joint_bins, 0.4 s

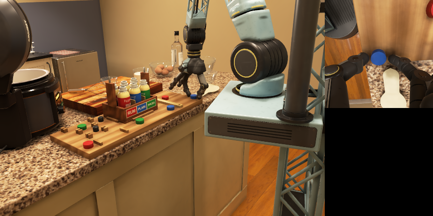R joints 30 19 -13 138 12 22 -31, 376 -285 50, 2 -1 -100, 92 -39 2, 40, tips 0 -33 175, 30 124 157, 0 30 178, -30 125 157. Torso joints 551. Camera -44 982 470, 40 -85 -34, -91 -41 -5

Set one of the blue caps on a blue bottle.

128 128 128 128 128 128 128 53 128 131 128 128 128 128 128 124 128 128 128 128 128
